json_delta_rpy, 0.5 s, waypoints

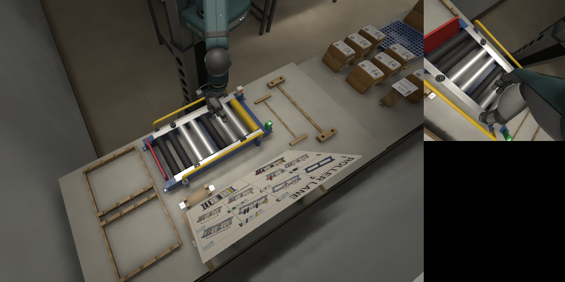R 475 -342 231, 60 -11 -79, -78 14 -61, 60, tips 15 10 124, 22 84 126, 4 85 125. Base. Camera 785 -641 902, -34 28 -90, 68 74 -3

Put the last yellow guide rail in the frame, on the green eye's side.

{"arm": {"position": {"x": -34.0, "y": 28.4, "z": 32.6}, "rotation": {"roll": 0.3, "pitch": 0.4, "yaw": 0.4}, "thumb": {"thumb_x": 0.1, "thumb_y": -0.1, "thumb_z": 0.0}, "index": {"index_x": 0.0, "index_y": 0.2, "index_z": 0.0}, "middle": {"middle_x": 0.0, "middle_y": 0.1, "middle_z": -0.1}}}
